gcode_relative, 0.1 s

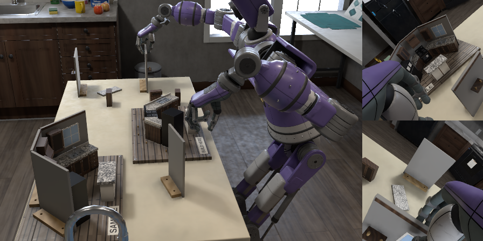R 462 -605 193, 0 0 -100, 100 -1 0, 15, tips 15 31 124, 23 63 125, 6 60 125, -10 40 66. L 345 424 287, 0 0 -100, -99 17 0, 21, tips 15 -29 124, 24 -65 125, 6 -64 125, -10 -40 66. Base. Camera 539 1471 831, -11 -89 -44, -99 12 1

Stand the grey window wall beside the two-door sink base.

T1 G91 G1 X0.1 Y0.0 Z-0.5 A0.0 B0.0 C0.0 S8.0
T1 M100 (thumb) 0.0 1.6 0.0
T1 M100 (index) 0.0 -1.4 0.0
T1 M100 (middle) 0.0 -1.9 0.0
